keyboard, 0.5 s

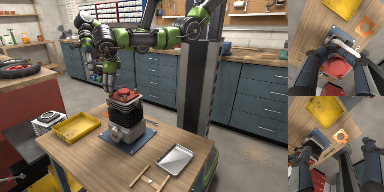R -282 239 834, 0 100 0, -28 0 96, 126, tips 0 -75 146, 12 74 147, -12 74 147. L -160 292 679, -14 99 2, 16 0 99, 3, tips 0 11 146, 12 -8 147, -12 -10 147. Base. Camera 549, -2 44 90, 100 4 0

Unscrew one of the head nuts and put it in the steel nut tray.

L> a4 s1 i3 q59 l4 x3 thumb 0 -8 -4 index 0 5 -2 middle 0 6 -3
